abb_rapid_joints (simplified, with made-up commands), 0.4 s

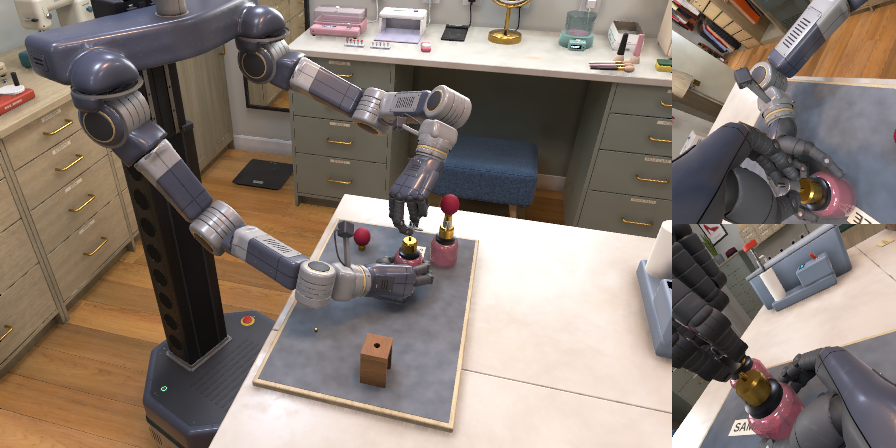R joints -22 39 34 57 50 -72 -7, 606 44 54, -21 90 -38, 97 23 0, 52, tips 15 12 125, 24 80 125, 6 79 125, -10 43 56, -22 42 50. L joints 15 73 -48 54 82 -90 -72, 600 52 144, 17 -3 -99, 16 99 0, 10, tips 16 -34 124, 24 -59 125, 6 -60 125, -10 -43 56, -22 -42 51. Torso joints 578. Base. Camera 1031 -755 767, -50 66 -56, 80 60 -1
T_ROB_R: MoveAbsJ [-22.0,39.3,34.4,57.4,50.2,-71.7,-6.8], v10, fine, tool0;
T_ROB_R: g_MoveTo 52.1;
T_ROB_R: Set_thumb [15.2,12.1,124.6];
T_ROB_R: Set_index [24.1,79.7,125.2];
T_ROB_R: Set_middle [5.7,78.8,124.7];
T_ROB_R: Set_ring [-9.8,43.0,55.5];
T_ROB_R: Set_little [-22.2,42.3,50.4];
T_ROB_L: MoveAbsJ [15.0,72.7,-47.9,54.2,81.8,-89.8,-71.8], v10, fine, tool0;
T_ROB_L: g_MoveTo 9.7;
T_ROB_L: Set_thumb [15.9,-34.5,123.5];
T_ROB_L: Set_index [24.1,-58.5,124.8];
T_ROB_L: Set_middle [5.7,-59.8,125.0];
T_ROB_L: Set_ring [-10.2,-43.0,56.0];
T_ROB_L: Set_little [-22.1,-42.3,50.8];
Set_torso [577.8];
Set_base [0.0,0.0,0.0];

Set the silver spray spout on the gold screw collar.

T_ROB_R: g_MoveTo 37.1;
T_ROB_R: Set_thumb [16.0,29.1,122.6];
T_ROB_R: Set_index [23.6,70.7,124.1];
T_ROB_R: Set_middle [5.5,70.7,122.6];
T_ROB_R: Set_ring [-10.0,42.3,56.2];
T_ROB_R: Set_little [-21.9,42.3,50.3];
T_ROB_L: MoveAbsJ [14.8,72.7,-47.8,54.0,81.5,-89.2,-72.0], v10, fine, tool0;
T_ROB_L: g_MoveTo 0.0;
T_ROB_L: Set_thumb [15.9,-42.5,121.5];
T_ROB_L: Set_index [23.1,-55.5,123.8];
T_ROB_L: Set_middle [5.7,-54.8,123.0];
T_ROB_L: Set_ring [-10.6,-42.4,55.8];
T_ROB_L: Set_little [-21.7,-42.3,50.7];
